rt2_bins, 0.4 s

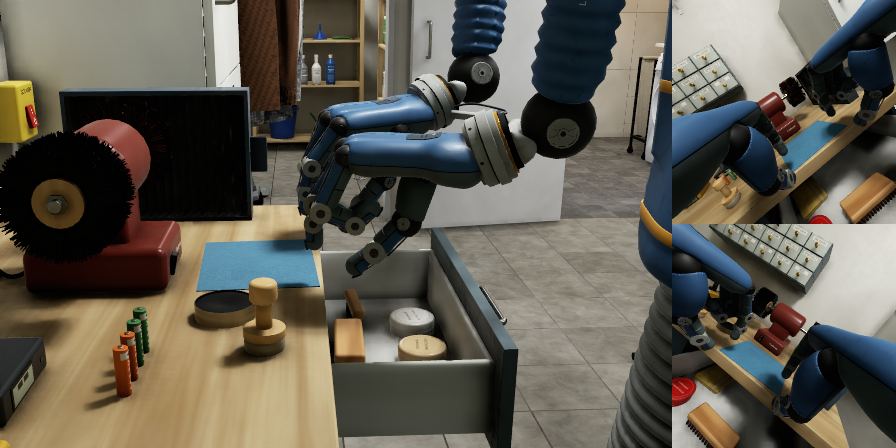R 724 16 933, 42 10 -90, 87 23 43, 24, tips 27 40 197, 27 110 200, 11 70 120, -18 65 106. L 720 201 934, 47 -12 -88, -85 22 -48, 19, tips 27 -43 198, 29 -106 200, 10 -70 120, -18 -64 107. Camera 771 1113 1241, -5 -96 -29, -100 5 0

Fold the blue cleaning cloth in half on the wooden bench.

0 134 132 118 129 126 129 215 128 128 128 128 128 128 128 128 128 128 128 128 134 124 118 126 125 128 223 128 128 128 128 128 128 128 128 128 128 128 128
